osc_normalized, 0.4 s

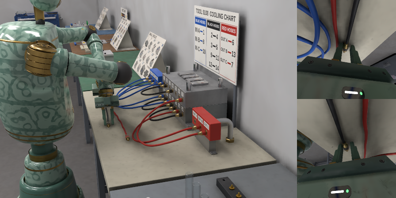R 308 10 16, -3 -43 -90, 100 -9 1, 23. L 323 307 16, 3 42 -91, -100 8 0, 23. Base. Camera 129 -1578 656, 22 92 -32, 97 -24 -4

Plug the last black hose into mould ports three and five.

[-0.001, -0.003, -0.005, -0.001, 0.002, 0.009, 0.99, 0.001, 0.001, -0.004, 0.000, 0.000, 0.000, 1.00, 0.000, 0.000, 0.000]
